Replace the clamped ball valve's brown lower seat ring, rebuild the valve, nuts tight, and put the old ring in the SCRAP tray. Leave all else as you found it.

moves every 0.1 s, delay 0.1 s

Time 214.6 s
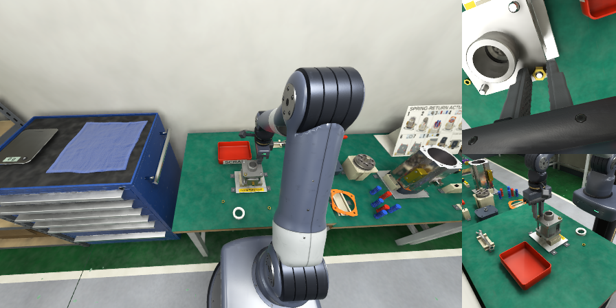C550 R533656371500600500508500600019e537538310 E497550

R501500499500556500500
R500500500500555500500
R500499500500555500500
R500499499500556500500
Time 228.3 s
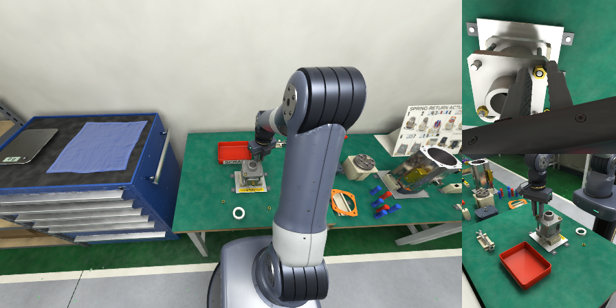C550 R533656371500600500594500534019e537538309 E497550

R501500499500539500500
R500500499500522500500
R500499499500508501500
hold
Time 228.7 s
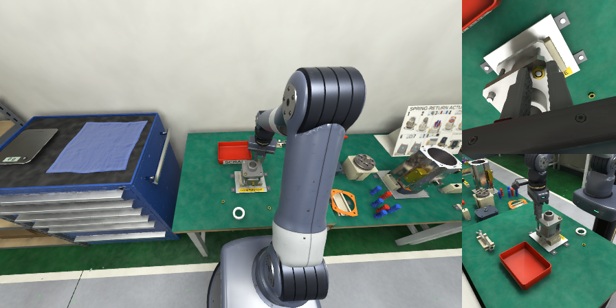C550 R533656371500600500598500479019e537538309 E497550

R501499499500500500490
hold
R500500500
hold
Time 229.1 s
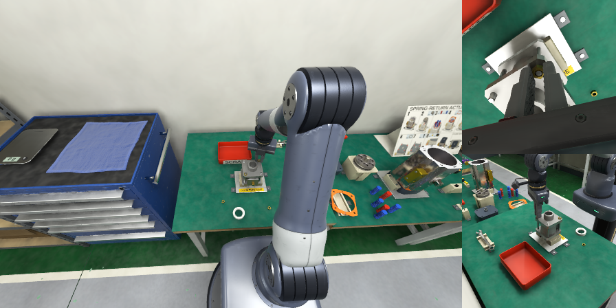C550 R533656371500600500597500477013e537538309 E497550

hold
R500500500501500500497
R500500500501500500497
R500500500500500500506
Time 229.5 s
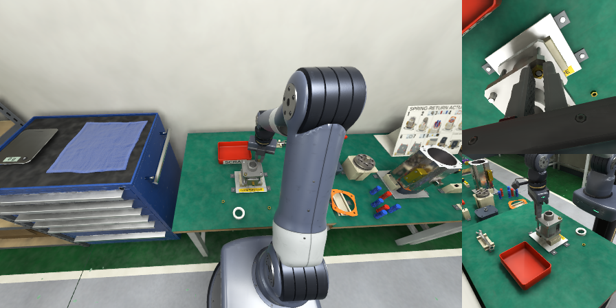C550 R533656371500600500597500477012e537538309 E497550

hold
hold
hold
R500500500500476500500
R500500500500453500500
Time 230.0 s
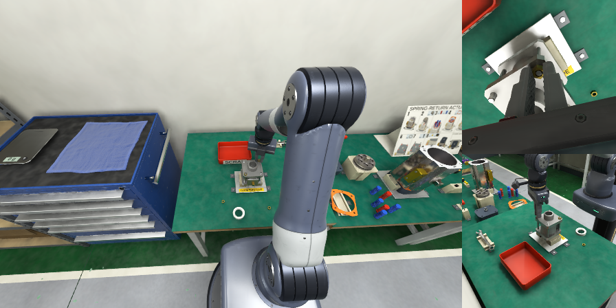C551 R530657369500600500597500476012e533540308 E497550

R500499500500445500500
R500499500500445500500
R500498500500443500500
R500498500500446500500
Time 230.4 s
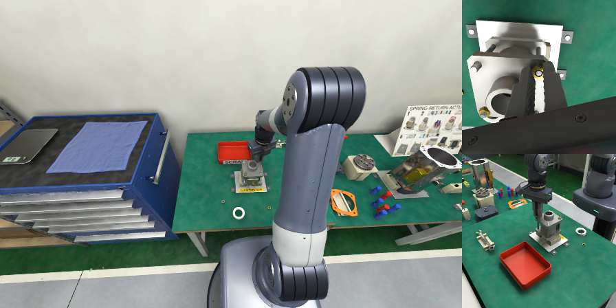C550 R533655371500600500587500550012e537538309 E497550

R500498499501458500500
R499497499501473500500
R499497499500486500500
hold
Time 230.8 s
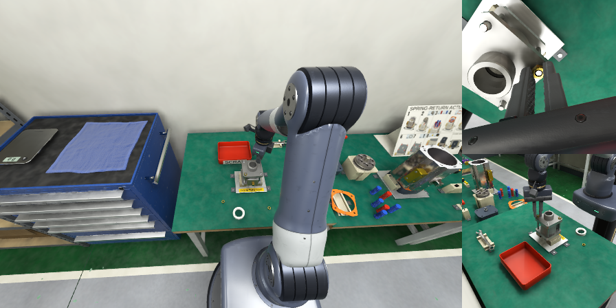C550 R533655371500600500542500591012e537537309 E497550

hold
R499498499500477501500
R499498499500454500500
R499498499500445500500
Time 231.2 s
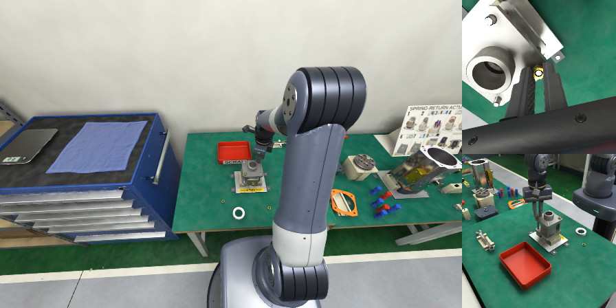C550 R533655371500600500526500597012e537538309 E497550

R500498499500444500500
R500499499500444500500
R500499499500446500500
R500499499500453500500
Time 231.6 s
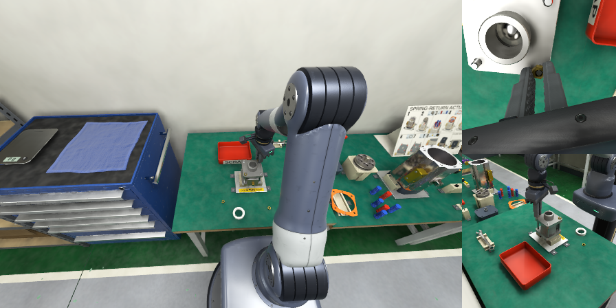C550 R533655371500600500446500584012e537537309 E497550

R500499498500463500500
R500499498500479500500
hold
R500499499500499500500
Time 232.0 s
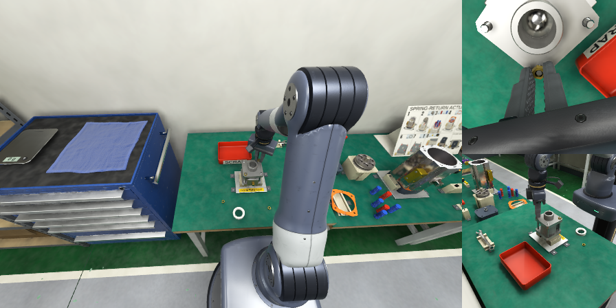C550 R533655371500600501410500544013e537537309 E497550

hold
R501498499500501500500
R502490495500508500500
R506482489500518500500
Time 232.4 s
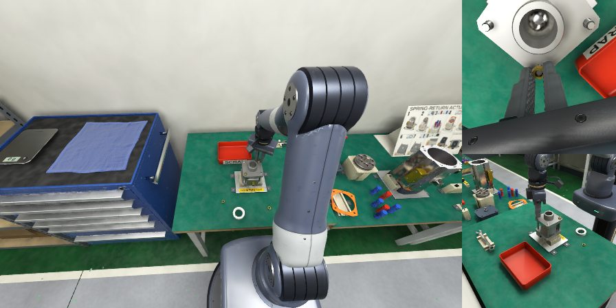C550 R533654370500600500411500545013e537537309 E497550

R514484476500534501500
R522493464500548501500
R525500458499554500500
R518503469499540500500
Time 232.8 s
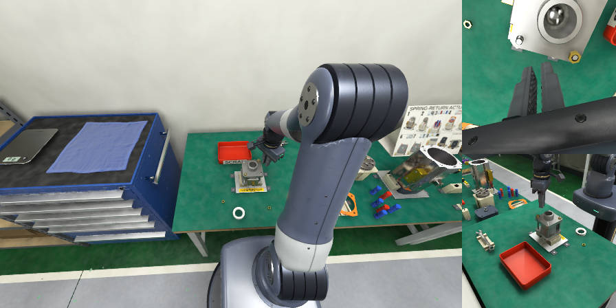C550 R540649359499600501449499586008e539532299 E497550

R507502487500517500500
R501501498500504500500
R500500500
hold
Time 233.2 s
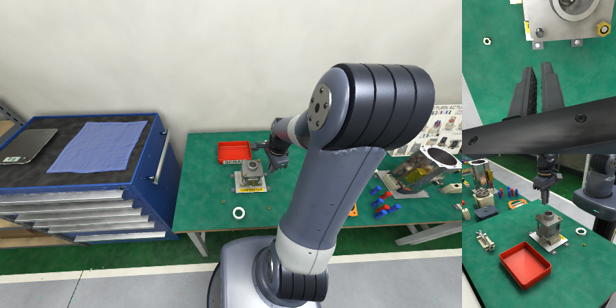C550 R540652352499600500474500597008e537532293 E497550

R500499500500500500511
R496496507
R491493517
R484494528
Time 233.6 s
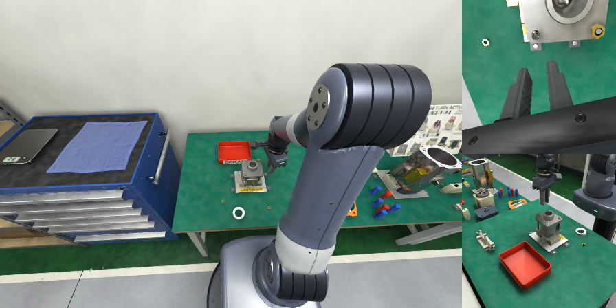C550 R539651354499600500474500597019e537532293 E497550

R479498536
R482502532
R488504522
R494503511
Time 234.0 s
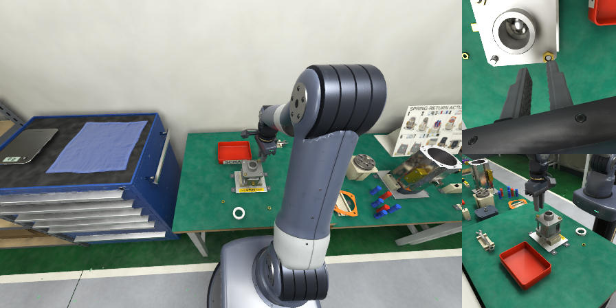C550 R534649369500600500473500596019e538534303 E497550

hold
hold
hold
R501507499500511500500
